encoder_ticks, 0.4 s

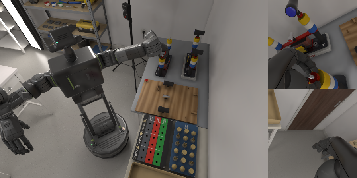R joints 98 64 -48 115 -95 109 -134, 380 -306 450, 0 0 -100, 100 0 0, 96, tips 15 -12 123, 21 106 124, 4 106 125, -13 107 122, -28 104 102. L joints 124 39 82 117 -69 -71 -104, 25 672 228, 0 0 -100, -44 -90 1, 17, tips 16 -31 124, 24 -62 125, 5 -64 125, -10 -41 58, -21 -40 53. Torso joints 380. Base. Camera 848 20 1126, -56 25 -79, 46 88 -5
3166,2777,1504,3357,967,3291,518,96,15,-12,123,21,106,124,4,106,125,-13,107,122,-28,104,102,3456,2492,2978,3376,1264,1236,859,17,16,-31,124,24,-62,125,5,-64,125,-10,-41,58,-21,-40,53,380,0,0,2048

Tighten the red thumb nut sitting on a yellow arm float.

3166,2777,1503,3357,966,3291,518,96,15,-12,123,21,106,124,4,106,125,-13,107,122,-28,104,102,3508,2642,2923,3151,1072,945,483,2,17,-48,119,22,-55,123,6,-55,122,-10,-41,57,-22,-42,51,380,0,0,2048
